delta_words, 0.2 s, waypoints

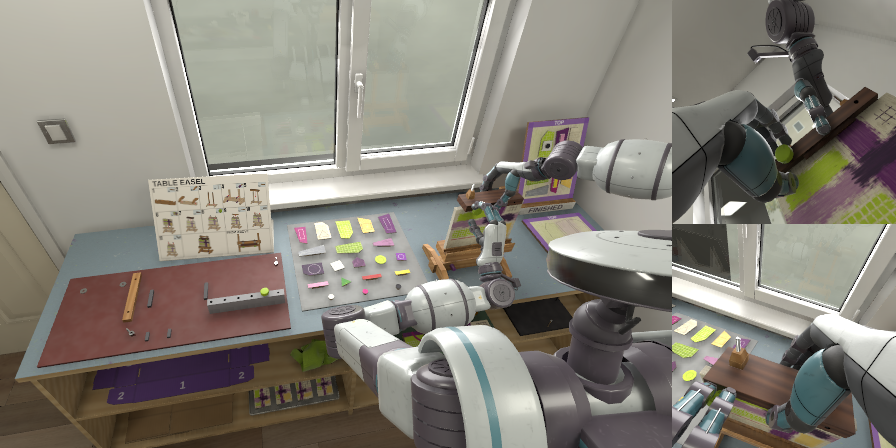R 516 789 1027, -33 94 -8, -23 0 97, 54, tips 21 15 153, 29 89 155, 6 90 154. L 453 805 950, -24 7 97, -14 98 -11, 39, tips 21 -29 153, 34 -91 155, 9 -87 154. Base. Camera 1112, 1 67 75, 100 -2 0

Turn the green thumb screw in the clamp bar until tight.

R down 1 tipaway 0 close 15t503534494i500478494m500488497 L right 26 down 4 away 7 tipaway 0 close 3t500501500i500506499m500501500 B500500500
